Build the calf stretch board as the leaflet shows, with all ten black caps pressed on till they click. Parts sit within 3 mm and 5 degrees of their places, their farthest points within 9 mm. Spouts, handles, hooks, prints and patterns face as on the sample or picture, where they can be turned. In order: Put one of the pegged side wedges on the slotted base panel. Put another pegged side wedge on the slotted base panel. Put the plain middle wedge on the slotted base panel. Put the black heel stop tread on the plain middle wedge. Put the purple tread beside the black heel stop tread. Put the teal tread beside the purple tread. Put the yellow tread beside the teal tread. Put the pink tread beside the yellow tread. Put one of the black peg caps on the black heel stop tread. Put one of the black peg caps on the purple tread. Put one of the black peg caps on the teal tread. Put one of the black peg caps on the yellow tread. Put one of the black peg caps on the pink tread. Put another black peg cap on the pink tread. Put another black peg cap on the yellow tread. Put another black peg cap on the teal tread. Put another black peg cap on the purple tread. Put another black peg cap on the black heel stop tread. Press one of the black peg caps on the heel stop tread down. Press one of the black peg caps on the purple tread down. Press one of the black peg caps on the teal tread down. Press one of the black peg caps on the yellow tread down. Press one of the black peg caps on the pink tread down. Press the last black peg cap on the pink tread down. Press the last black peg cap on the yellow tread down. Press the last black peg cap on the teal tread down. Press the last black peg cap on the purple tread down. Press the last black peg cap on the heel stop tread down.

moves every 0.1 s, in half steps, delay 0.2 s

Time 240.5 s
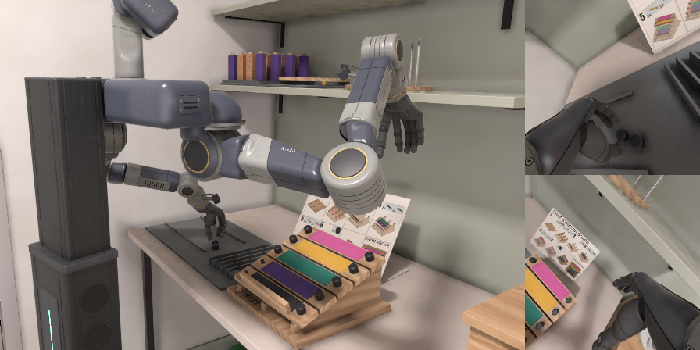C512 R576539498499600500566501575096t515488623i521606624m504606625r487607622l472604602e539539424 L461639629500600500442500419032t515477625i524430625m506430625r490460566l478461559e368574594

L499516497
L499532497500498500500
L499530497
L498518499
L498508499
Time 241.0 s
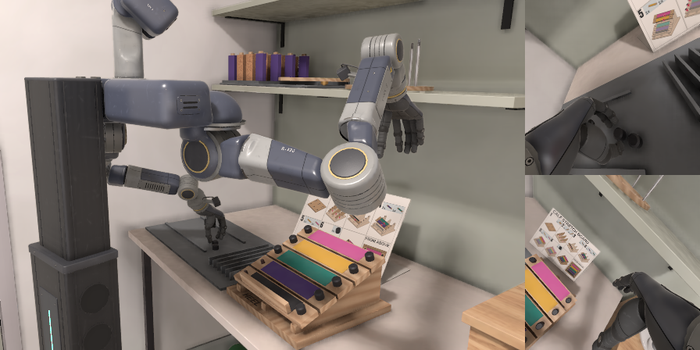C512 R576539498499600500566500575096t515488623i521606624m504606625r487607622l472604602e539539424 L461643629500600500442500419032t515477625i524430625m506430625r490460566l478461559e369576593

hold
hold
Lt500495500i500505500m500504500
Lt500494500m500505500
Li500505500
